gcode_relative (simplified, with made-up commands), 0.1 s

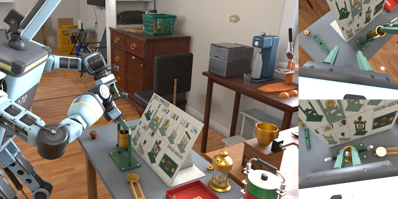R 560 -28 184, 51 23 -83, 41 -91 0, 20. L 489 172 243, 48 -22 -85, -42 -91 0, 56. Base. Camera 679 -1210 765, -1 94 -35, 100 2 2

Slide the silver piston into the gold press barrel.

T1 G91 G1 X0.0 Y0.0 Z0.6 A0.0 B0.0 C0.0 S52.2
T2 G91 G1 X7.2 Y10.0 Z-11.6 A-0.1 B-0.3 C2.7 S53.9
